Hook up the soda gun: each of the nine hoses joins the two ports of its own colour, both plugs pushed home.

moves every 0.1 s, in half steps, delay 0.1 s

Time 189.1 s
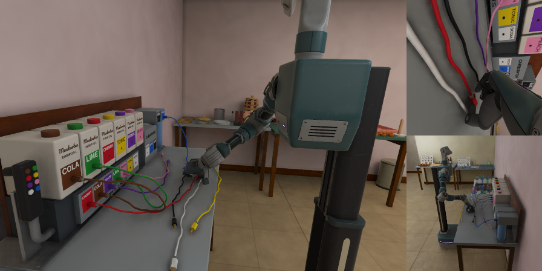C514 R495620504515576563403501523016t517525607i517569608m506543574r490540566l479539560e570550518

R501502497
hold
Rt501499500
hold
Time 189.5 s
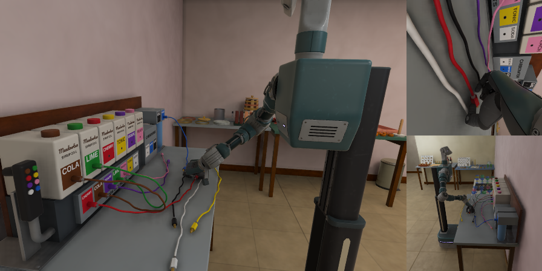C514 R495621504515576563403501523016t516525607i517569608m506543574r490540566l479539560e570550518

hold
R502502499t501502500i500497500
R502504499t501505500i500495500
Ri500495500
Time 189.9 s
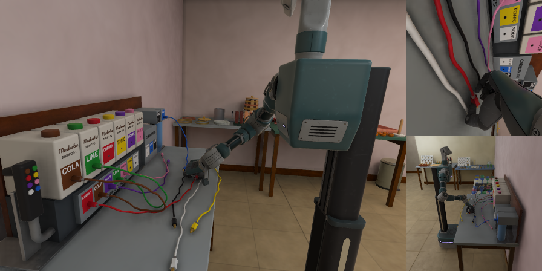C514 R495621504515576563403501523014t516526606i517567608m506543574r490540566l479539560e570551518

Ri501495500
Ri501495500
Rt502502500i501495500
Rt501503500i500495500
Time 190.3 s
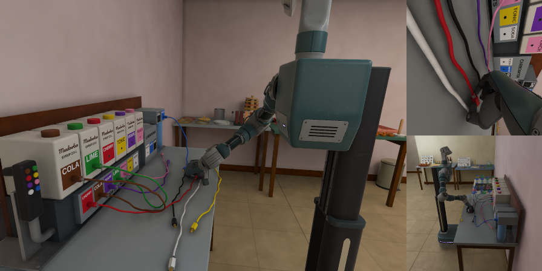C514 R495621504515576563403501523008t516529606i518561608m506543574r490540566l479539560e570551518

Rt501504500i500495500
Rt501504500i500495500
Rt502503499i501496498
Rt502511494i502488493m500500498r500500497l500500498
